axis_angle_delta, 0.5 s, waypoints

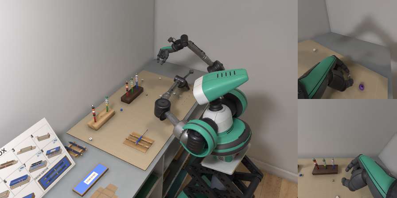R 610 -154 273, 13 45 -88, 96 -27 0, 11, tips 15 29 124, 15 66 126, 6 43 74, -10 40 66, -21 39 60. L 487 -345 22, -31 -51 -80, -86 51 1, 11, tips 16 -29 125, 15 -65 125, 6 -43 74, -10 -40 66, -21 -39 59. Base. Camera -310 1120 1092, 51 -63 -58, -78 -63 1

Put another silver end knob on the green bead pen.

right position: 0.0 0.0 0.0; thumb: 0.0 0.0 0.0; index: 0.0 0.0 0.0; middle: 0.0 0.0 0.0; ring: 0.0 0.0 0.0; little: 0.0 -0.1 0.0
left position: 0.1 0.0 -0.1; rotation: 0.79 -0.49 0.38 0.1; gripper: 0.4; thumb: -0.1 -0.4 -0.1; index: 0.1 0.7 0.0; middle: 0.0 0.0 0.0; ring: 0.0 0.0 -0.1; little: 0.0 0.0 0.0
base: 0.0 0.0 0.0
